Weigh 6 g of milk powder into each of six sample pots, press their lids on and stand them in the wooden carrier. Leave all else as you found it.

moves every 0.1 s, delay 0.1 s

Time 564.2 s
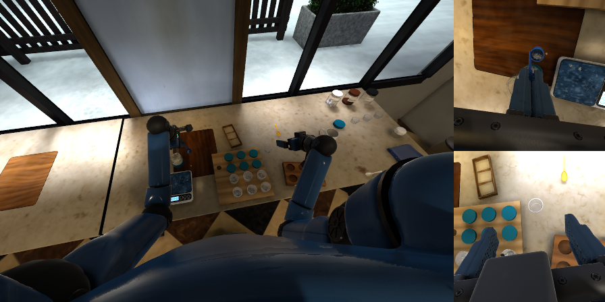C558 R574662366481574564596500528094e559654262 L446672363510595530508529405006e446645271 E490557

L521507500501530508500
L521507500501531508500
L521509500501531508500
L521509500500530508500
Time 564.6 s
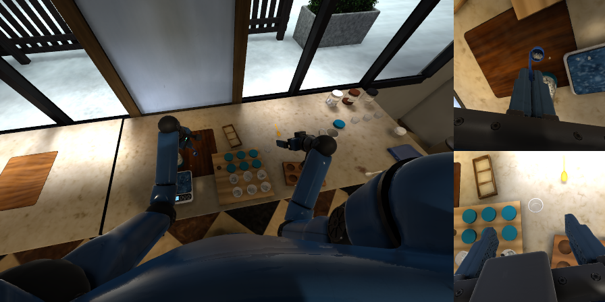C558 R574662366481574564596500528094e558654262 L456675364511596526460528413006e448644273 E490557

L522509499500530508500
L522509498501530508500
L519508498501531506500
L516507499500531504500
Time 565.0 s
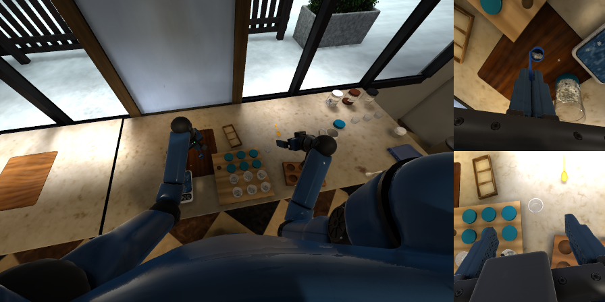C558 R574662366481574564596500528094e559654262 L464679364510597522427522436006e452643274 E490557

L514507499500531503500
L514507499500531502500
L514507499500531502500
L514507498500532502500
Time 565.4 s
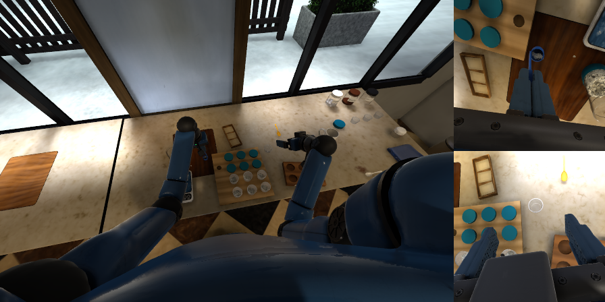C558 R574662366481574564596500528094e559654262 L472683364515598515403518483006e454642276 E490557

L514507497500532502500
L514507498500531502500
L513507498499531503500
L513507498499531503500
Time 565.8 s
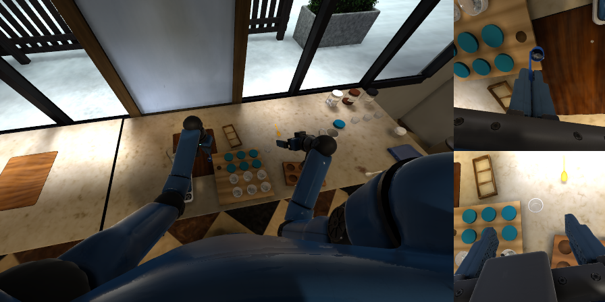C558 R574662366481574564596500528094e558654262 L478686363517598507406514530006e456640280 E490557

L513507498500531502500
L512508497500531502500
L512509497500532502500
L513510497500532501500
